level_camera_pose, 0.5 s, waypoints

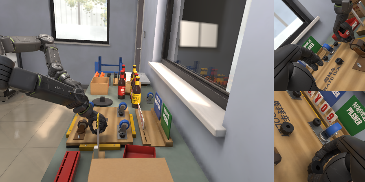R -155 448 735, -1 100 0, 88 1 47, 19, tips 14 23 104, 21 54 105, 6 55 105, -8 36 47, -19 35 42. L -305 365 926, 34 93 -15, -85 37 37, 50, tips 13 -8 105, 20 -71 106, 5 -70 105, -9 -34 56, -18 -33 50. Base. Camera 519, 2 31 95, 100 -6 0
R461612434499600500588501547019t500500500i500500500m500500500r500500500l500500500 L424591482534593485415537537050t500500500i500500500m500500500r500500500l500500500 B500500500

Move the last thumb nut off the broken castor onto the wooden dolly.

R464618434500600500589500546004t503522492i497489496m500491496 Lt501500500
